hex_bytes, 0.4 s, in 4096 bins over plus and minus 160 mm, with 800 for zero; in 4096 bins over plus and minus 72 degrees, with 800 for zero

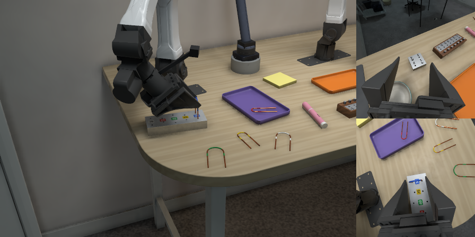R 25 495 921, 60 79 11, 18 0 -98, 45. L 656 489 1063, -15 48 -86, -94 20 27, 75. Camera 571, -2 51 86, 100 4 0

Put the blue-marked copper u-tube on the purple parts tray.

7C27FA84D800800800640800800800800800800000
